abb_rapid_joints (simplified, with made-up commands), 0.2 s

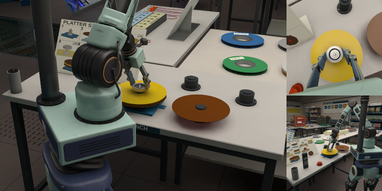R joints -28 34 32 128 -97 26 -69, 336 374 96, 36 23 -91, 54 -84 1, 62. Torso joints 391. Base. Camera -286 -936 768, 39 80 -45, 90 -44 1
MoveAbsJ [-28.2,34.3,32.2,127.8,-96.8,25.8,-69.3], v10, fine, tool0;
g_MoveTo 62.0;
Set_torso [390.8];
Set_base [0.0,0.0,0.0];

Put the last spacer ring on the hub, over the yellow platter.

MoveAbsJ [-28.5,36.0,31.7,127.8,-100.6,26.3,-65.9], v60, fine, tool0;
g_MoveTo 50.7;
Set_base [0.1,0.0,0.0];
